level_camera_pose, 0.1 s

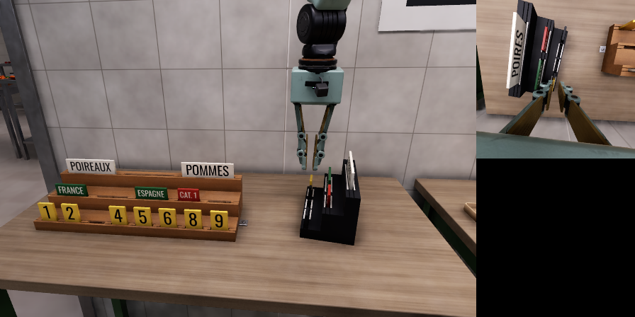R 188 324 771, 0 100 1, -98 0 19, 16. Base. Camera 455, -1 38 93, 100 2 0
R547581443500600501402500519016 B500500500

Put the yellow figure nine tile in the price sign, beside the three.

R537580436500600500400500492016
